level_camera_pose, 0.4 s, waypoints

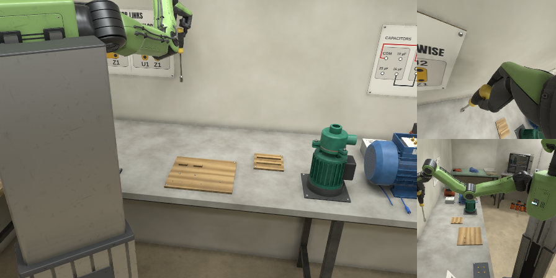R -110 312 1548, 0 100 0, 73 0 69, 14, tips 16 26 124, 15 63 125, 6 45 63, -10 43 56. Base. Camera 767, 1 46 89, 100 -2 0
R473578637500600500573500569014t500500500i500500500m500500500r500500500 B500500500

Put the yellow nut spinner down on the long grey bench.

R473600637500600500573500569000t502517495i503483494m500500499
